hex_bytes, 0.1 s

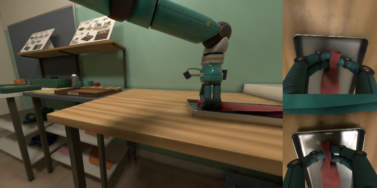R 484 109 233, 0 100 -1, -33 -1 -94, 2, tips 0 -14 129, 12 5 131, -12 6 130. L 228 111 319, -1 100 0, 32 0 95, 3, tips 0 17 131, 12 -3 130, -12 -3 131. Base. Camera 120, 0 18 98, 100 0 0

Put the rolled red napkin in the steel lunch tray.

800800800800800800E4180078D81A80089A80D80089A80D800800800800800800E5E80086681A80075980E80075A819800800800
